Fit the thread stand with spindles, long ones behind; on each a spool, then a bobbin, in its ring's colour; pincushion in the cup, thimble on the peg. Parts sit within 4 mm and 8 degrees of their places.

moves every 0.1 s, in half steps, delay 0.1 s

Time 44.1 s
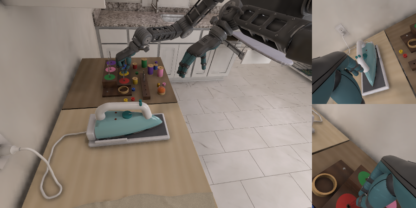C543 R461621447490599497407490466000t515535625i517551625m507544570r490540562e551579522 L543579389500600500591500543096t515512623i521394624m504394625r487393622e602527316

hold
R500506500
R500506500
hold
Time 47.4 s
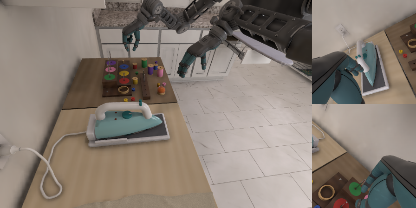C543 R477589447493600498407493465007t515531624i515562625m507544574r490540566e551575530 L543579389500600500591500543096t515512623i521394624m504394625r487393622e602527316

R559586503499500502500
R546592502501502503500
R537596501499502502500
R523596500499500502500e539510512
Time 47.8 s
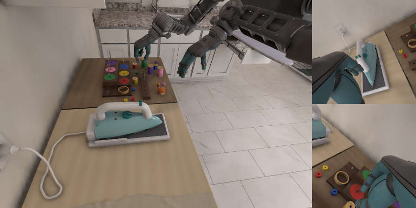C543 R489608447491600498407491466007t515531624i515562625m507544574r490540566e564579534 L543579389500600500590500543096t515512623i521394624m504394625r487393622e602527316

R512588500e527508505
R503566499499500502500e519506500
R501544498
R499526502
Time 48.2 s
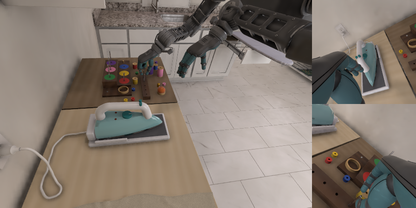C543 R491624447490599497407489465007t515531624i515562625m507544574r490540566e568581534 L543579389500600500591500543096t515512623i521394624m504394625r487393622e602527316

R499514502
R500506500
hold
hold
